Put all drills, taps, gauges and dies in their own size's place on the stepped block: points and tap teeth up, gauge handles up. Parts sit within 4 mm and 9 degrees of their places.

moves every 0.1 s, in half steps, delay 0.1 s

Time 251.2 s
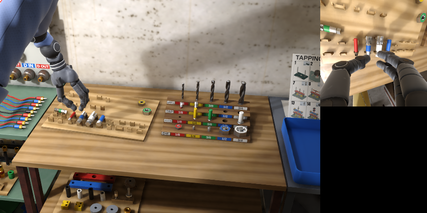C532 R416713599533594494592467480017t500480677i515519678m485519678e427551536

R452508524500500489500
R450514524500500489500e434534554
R457520518499500491500e466548549
R474526511e491552541
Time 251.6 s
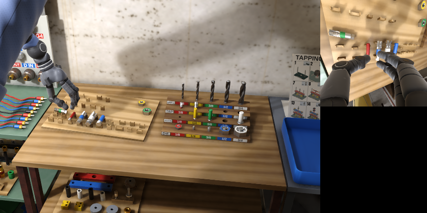C532 R405715605540591493589459480017t500480677i515519678m485519678e417557546

R492520503501500498500e496536526
R498506499500500500500
hold
hold
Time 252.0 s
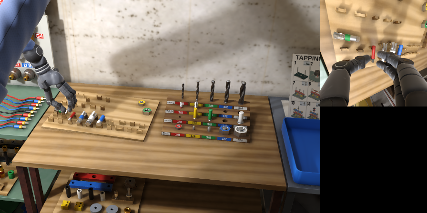C532 R403719607541591492589458480017t500480677i515519678m485519678e415563551

hold
hold
hold
hold
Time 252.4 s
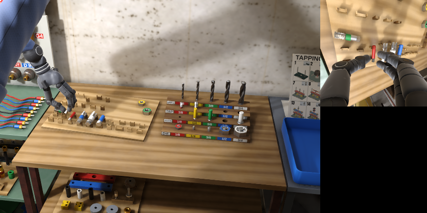C532 R403719607541591492589458480017t500480677i515519678m485519678e415563551

hold
R506510496
R513522494
R516530493500502500500
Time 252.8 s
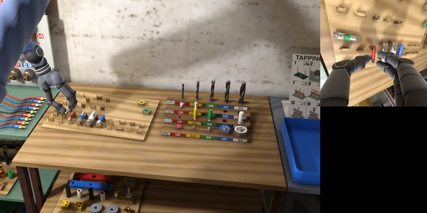C532 R404721607541591492589458480017t500480677i515519678m485519678e415563551

R515530495
R513524494
R508518495
R504508495
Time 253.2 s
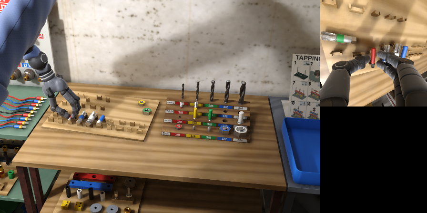C532 R407728606541591491588458480016t500480676i515519678m485519678e417568554

hold
Rt500498501
hold
Rt500503501i500495500m500496500
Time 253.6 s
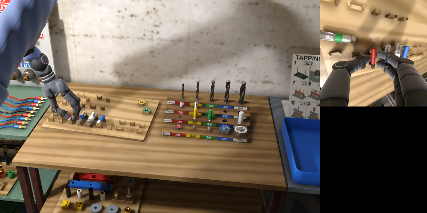C532 R407728606541591492589458480015t500481676i515519678m485519678e418569554

Rt500504500i500494500m500495500
Rt500505500i500494500m500495500
Rt500501500i500499500m500495500
Rt500503498i500496498m500498499
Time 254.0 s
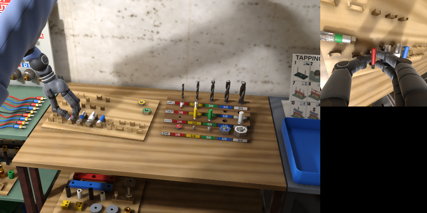C532 R407728606541591492588458480009t500483677i515515679m485515678e417569554

Rt500509496i500493497m500494497
Rt500514494i500489496m500491496
Rt500510496i500492497m500493497
hold
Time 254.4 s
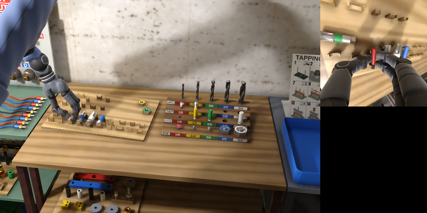C532 R407729606541591492588458480007t500485676i515514678m485514678e417569554

hold
R501480498
R503462497
R515442495504502501500
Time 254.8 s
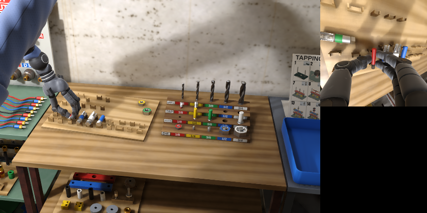C532 R408726606541591492588458480007t500485676i515514678m485514678e418568553

R530434494509504504500
R553448495516508508500e551456445
R574468492524510511500e539444438
R583478491526512510500e531444437
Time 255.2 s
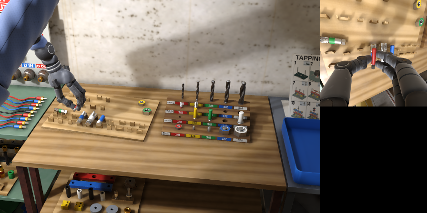C532 R417716605537593498589464472007t500485676i515514678m485514678e426559543

R583482491527510508500t500510496i500491497m500492497e549464440
R583486491527510508500t500511495i500490496m500491496e573486438
R589488491531510508500t500510496i500491497m500492497e585496434
R596490490535510505500t500509496i500492497m500493497e582498433
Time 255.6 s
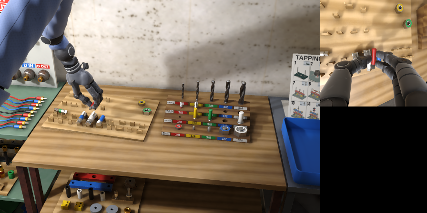C532 R435713604531594515588477459007t500485676i515514678m485514678e437549528

R599490489536510501500
R599490489537510497500t500511496i500491496m500492497
R596490490538510495500t500512495i500490496m500491496
R593494491538508491500i500489496m500490496
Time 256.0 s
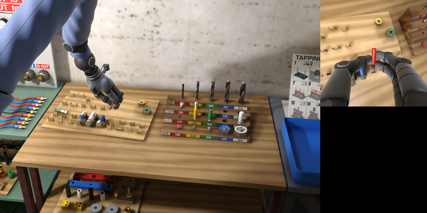C532 R456711603532587537585490448007t500485676i515514678m485514678e453547513

R591496492537508488500
R587498491535508486500
R585498492534508483500
R580500492533508481500
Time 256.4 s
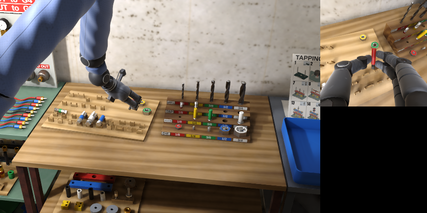C532 R476711602541572555581498442007t500485676i515514678m485514678e461549505

R576500493532510478500
R574502492533510476500
R571504493531510475500
R569506494529510475500
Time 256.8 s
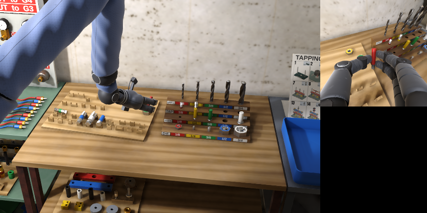C532 R493711601555551566577500436007t500485676i515514678m485514678e466556507

R566506495530512473500
R566506495530512473500
R565506497528512472500
R568506496526512471500
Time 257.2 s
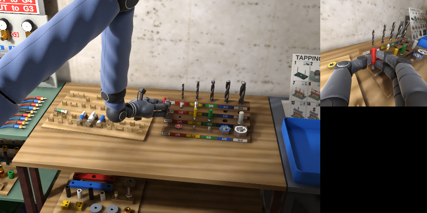C532 R508712600567525569572500430007t500485676i515514678m485514678e471570515

R565512499525510473500
R559520501522508476500
R542528503515506484500
R522530504507504492500
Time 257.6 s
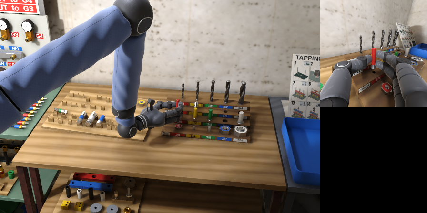C532 R521716600574502567567500426007t500485676i515514678m485514678e479588519

R508518501t500511496i500491497m500492497
R503502499501502498500t500508497i500493497m500494498
R499496497
hold
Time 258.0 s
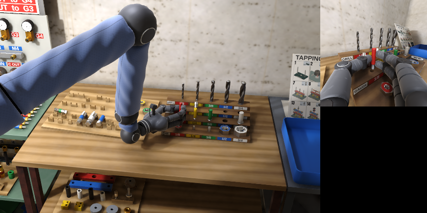C532 R524719601575499566566499425007t500485676i515514678m485514678e482596520

hold
hold
hold
hold
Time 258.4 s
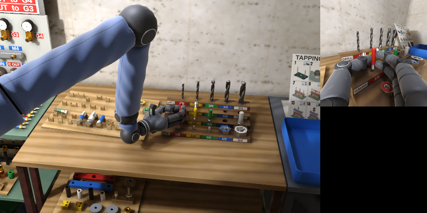C532 R523720601575499566566499425007t500485676i515514678m485515678e482597519

R498500499502500501500
R497504501501498503500
R497506501501498503500
R498504499
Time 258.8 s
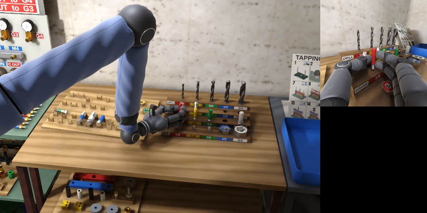C532 R523721602575500567567500425007t500485676i515514678m485515678e481597521

R498506499
R501504498
R499504497
R499504497
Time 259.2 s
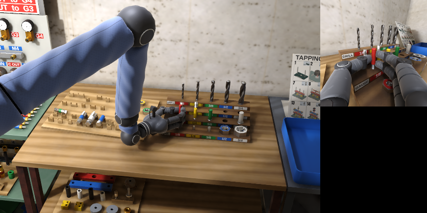C532 R523723602575500567567501425007t500485676i515514678m485515678e481598522

R499502497
hold
hold
Rt500504499i500496499m500496499
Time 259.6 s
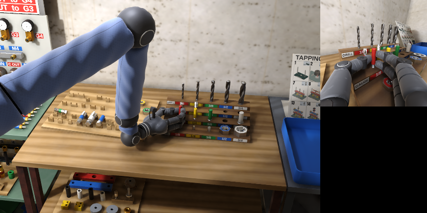C532 R523724602575500567567501425007t500485676i515514678m485515678e481599522

Rt500501500i500499500m500499500
Rt500499500i500502500m500502500
Rt500497500i500503500m500503500
Rt500496499i500504499m500504499
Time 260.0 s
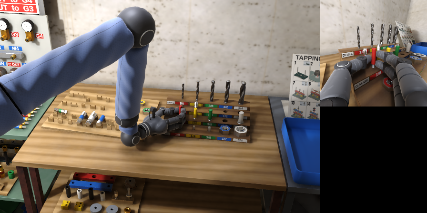C532 R523724602575500567567501425010t500483677i515516678m485516678e481599522

Rm500504500
hold
Rt500499500m500503500
R493494491m500502500
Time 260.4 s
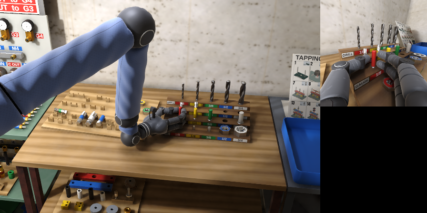C532 R523724602575500567567501425017t500479676i515519678m485520678e481599522

R481486482
R473480475i500501500m500499500
R474478473m500499500
R481484482
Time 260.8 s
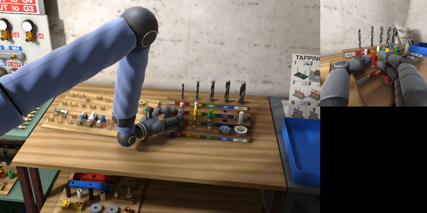C532 R519721598575500567567501425018t500479676i515519678m485521678e483598519

R490492492t500499500
hold
R499498497
hold
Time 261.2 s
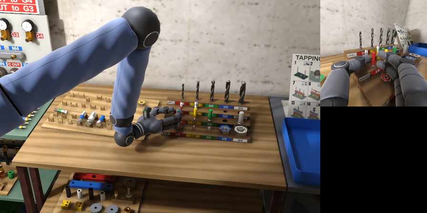C532 R518720597575500567567501425019t500479676i515520678m485520678e484597517

R495490496t500497500i500504500m500503500
R486476492
R469466490497496503500
R445462492493492508500
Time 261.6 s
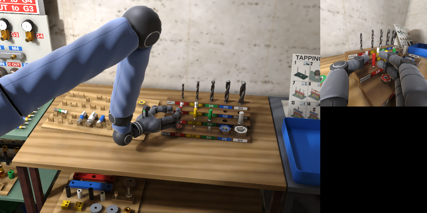C532 R516718596574500567567501426024t500476676i515523678m485522678e485596515

R422468496489488513500
R414476501486486514500
R412486505483486515500e432428536
R405490506481484516500e431426529
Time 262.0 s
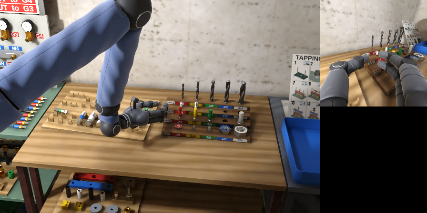C532 R500712596568513572573501432025t500476676i515524678m485523678e478582516

R399488506478484519500e435426520
R396486507474484518500
R398486508472486517500
R403490508468488518500
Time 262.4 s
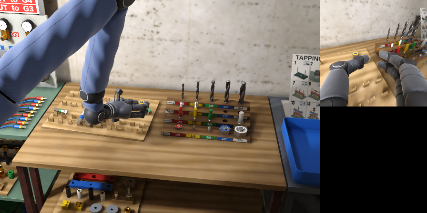C532 R479711598557533575580499440025t500476676i515524678m485523678e469568516

R410492506466490517500
R418494507466492515500
R420496508465494512500
R427496506466496510500
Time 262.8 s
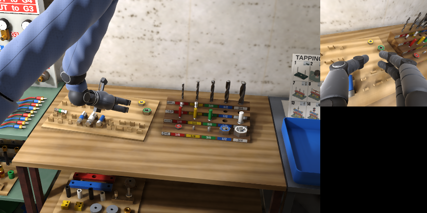C532 R459711600547557568584495446025t500476676i515524678m485523678e466561513

R433496506464496510500
R438496506465496508500
R442498506464496505500
R444500506464498503500
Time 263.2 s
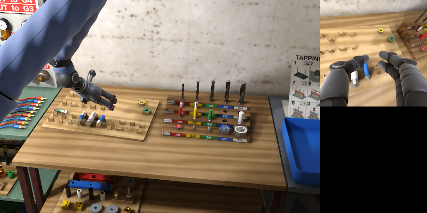C532 R445711601541575552586486451025t500476676i515524678m485523678e462558515

R448500508464498503500
R448502506463498503500
R448502506463496501500
R448502506464496499500
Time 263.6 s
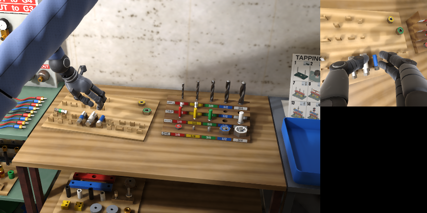C532 R433713603539587530587476458025t500476676i515524678m485523678e456560523

R449502504464494499500
R449502504465494497500
R451504505467494498500
R455508504469494497500
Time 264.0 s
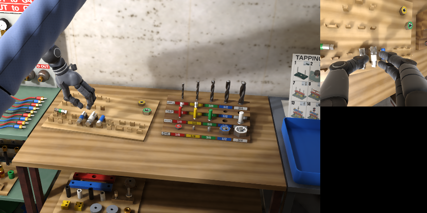C532 R422714604540592508588464469025t500476676i515524678m485523678e445563535

R460516504471494497500
R471522502479496498500
R485528501489498500500
R495518496
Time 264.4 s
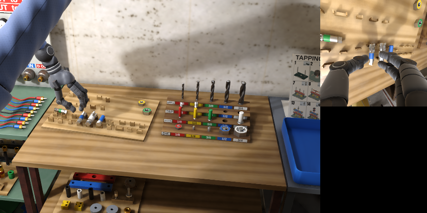C532 R415719605541591492588458480025t500476676i515524678m485523678e430568548

R500504496
hold
hold
hold
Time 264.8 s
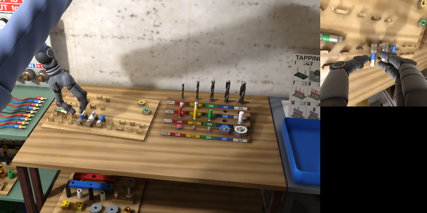C532 R415720605541591492589458480025t500476676i515524678m485523678e430568548

hold
hold
hold
hold
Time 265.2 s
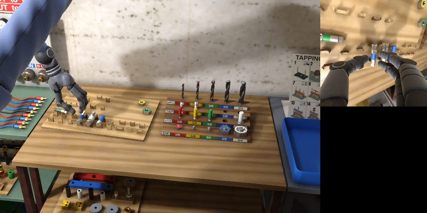C532 R415720605541591492589458480025t500476676i515524678m485523678e430568548

hold
hold
hold
R504508495501498498500
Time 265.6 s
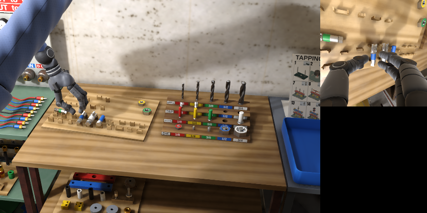C532 R415720605541591492589458480025t500476676i515524678m485523678e430568548

R511520494
R514526492
R513524494
R511520494
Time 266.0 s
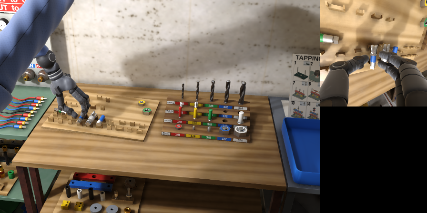C532 R417725604542591492588458481025t500476676i515524678m485523678e431571549

R508514495
R504506495500500500500
hold
hold
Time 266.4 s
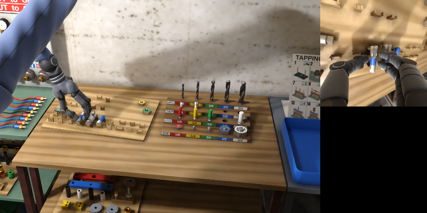C532 R418728604542591492588458481025t500476676i515524678m485523678e431573550

hold
R501496498t500504500i500496500m500496500
hold
Rt500504500i500496500m500496500
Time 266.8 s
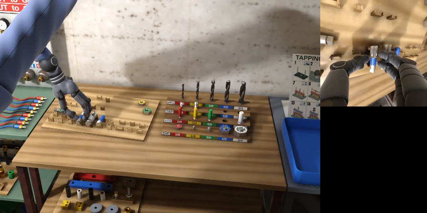C532 R418728604542591492588458481022t500477676i515522678m485521678e432573550

Rt500504500i500496500m500496500
Rt500504500i500496500m500496500
Rt500499500i500501500m500496500
Rt500503499i500498499m500498499
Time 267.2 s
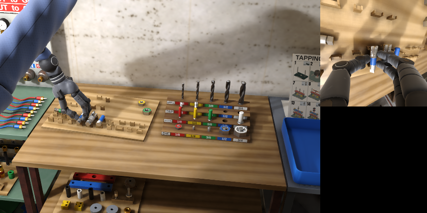C532 R418728604542591492588458481016t500480677i515519678m485518678e432573550

Rt500511496i500492497m500493497
Rt500519492i500486495m500488495
Rt500520491i500485495m500487495
Rm500486495
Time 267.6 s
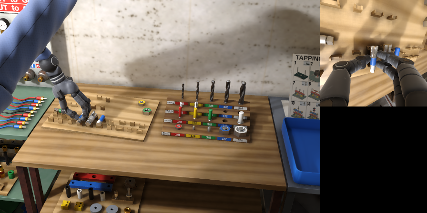C532 R418728604542591492588458481013t500482676i515518677m485516677e432573550

hold
hold
R499478497
R501460496
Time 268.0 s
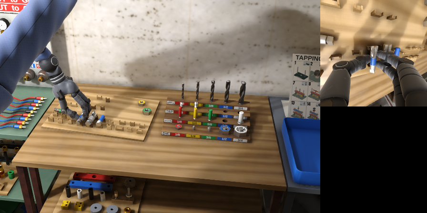C532 R418728604542591492588458481012t500482676i515518678m485516677e432573550

R514440497504502501500
R530430494509504504500
R550442492516504504500e543454444
R568458490521506506500e526440439
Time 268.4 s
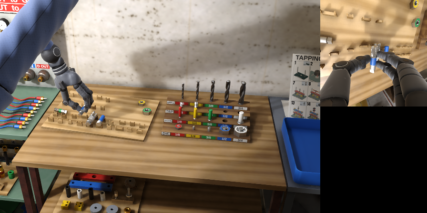C532 R423716603540592496589460477012t500482676i515518678m485516677e437566543

R576466491523508507500e510430435
R579472490525506507500e504432435
R583474489528506506500e515444433
R590472490528506504500e544466429
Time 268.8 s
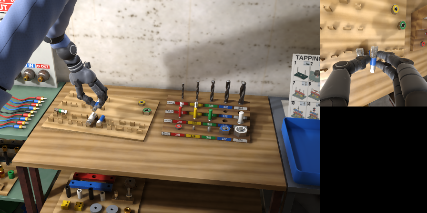C532 R439711602535593510589470467012t500482676i515518678m485516677e440551528

R594472489530506505500e566484423
R597474488530504505500e569492421
R601474489533504502500e564496422
R603474488534506500500
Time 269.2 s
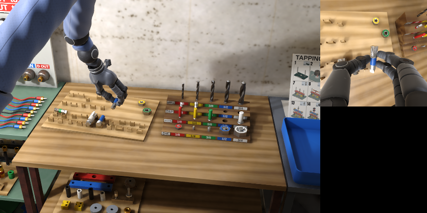C532 R460706601533590529589481458012t500482676i515518678m485516677e452544510

R605476489535506498500
R607478490534504496500
R609480490533504493500
R608482492533506491500
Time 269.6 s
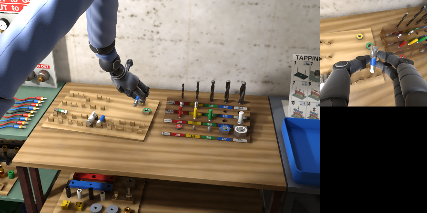C532 R484701599535580549587491451012t500482676i515518678m485516677e464544493

R606486492534506490500e543526467
R608488492533506487500e531526486
R607490494531506486500e534534494
R607492496532506484500e545548496
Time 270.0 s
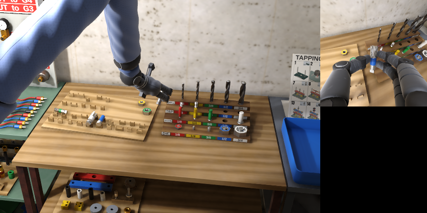C532 R508699598543563564584497446012t500482676i515518678m485516677e472547484

R608492497532506482500
R608494499531508480500
R608498499531510480500
R607500500530510477500
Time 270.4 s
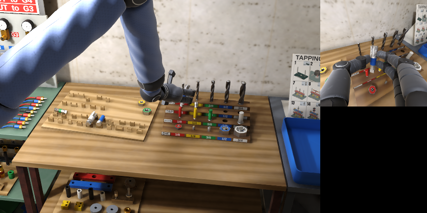C532 R531698598553542574581500441012t500482676i515518678m485516677e480556482

R610502499529510475500
R607504500528512477500e529592563
R604508503528512477500e528600566
R593514508526510478500e522606571
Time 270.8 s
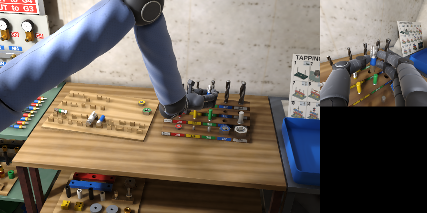C532 R555698597564517575576500435012t500482676i515518678m485516677e486570491

R578528515521508480500e518608569
R555538523514506486500
R532544527507504492500
R513542527
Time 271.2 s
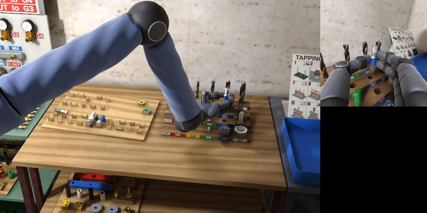C532 R571705601568500573573500432012t500482676i515518678m485516677e490589503

R504536523501502498500t500518492i500485494m500486494
R501524515
R499510508
hold
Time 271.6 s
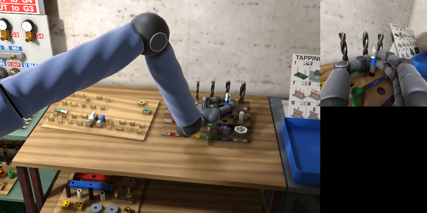C532 R573712605569499572572499431012t500482676i515518678m485516677e490599508

hold
hold
hold
hold
